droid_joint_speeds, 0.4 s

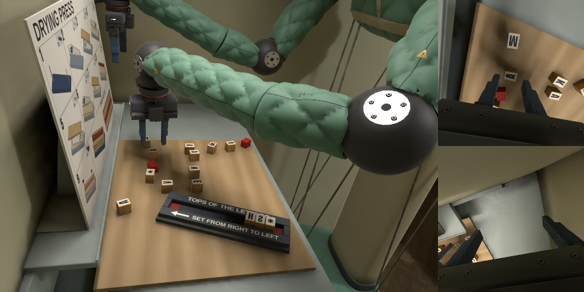R joints 31 -10 -1 85 -10 -116 2, 852 -122 214, 0 0 -100, 0 -100 0, 110. L joints 40 34 -62 95 49 -88 -25, 725 148 69, 0 0 -100, -97 -24 0, 41. Torso joints 945. Camera 663 857 487, -13 -85 -51, -99 9 11

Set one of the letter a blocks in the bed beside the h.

[0.00, 0.00, 0.00, 0.00, 0.00, 0.00, 0.00, 0.00, -0.04, -0.03, -0.02, -0.09, -0.04, 0.09, -0.03, 0.63, 0.000]
